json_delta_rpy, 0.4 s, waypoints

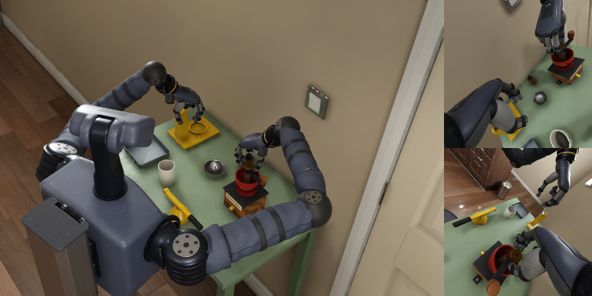R 559 -61 203, 0 -2 -100, -6 100 -2, 34, tips 15 22 124, 24 72 125, 6 71 125, -10 41 60, -22 41 54. L 549 187 256, 0 0 -100, -85 52 0, 35, tips 15 -22 124, 24 -72 125, 6 -72 125, -10 -40 66, -21 -39 59. Base. Camera -521 -722 1449, 59 42 -68, 62 -78 5

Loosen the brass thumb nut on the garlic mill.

{"right": {"position": {"x": 0.1, "y": 0.5, "z": 0.3}, "rotation": {"roll": 0.8, "pitch": -0.3, "yaw": -37.9}, "thumb": {"thumb_x": -0.2, "thumb_y": 0.0, "thumb_z": 0.0}, "index": {"index_x": 0.0, "index_y": 0.2, "index_z": 0.0}, "middle": {"middle_x": 1.0, "middle_y": 0.0, "middle_z": 0.0}, "ring": {"ring_x": 0.0, "ring_y": -2.1, "ring_z": 3.9}, "little": {"little_x": 1.0, "little_y": -0.8, "little_z": 4.1}}, "left": {"position": {"x": 0.1, "y": 0.2, "z": 0.3}, "thumb": {"thumb_x": 0.1, "thumb_y": -0.7, "thumb_z": 0.1}, "index": {"index_x": 0.0, "index_y": -0.1, "index_z": 0.0}, "middle": {"middle_x": 0.0, "middle_y": -0.1, "middle_z": 0.0}, "ring": {"ring_x": -0.1, "ring_y": -0.1, "ring_z": -0.7}, "little": {"little_x": -0.4, "little_y": 0.0, "little_z": -0.1}}, "base": {"forward": 0.4, "left": 0.0, "turn_left": 0.0}}
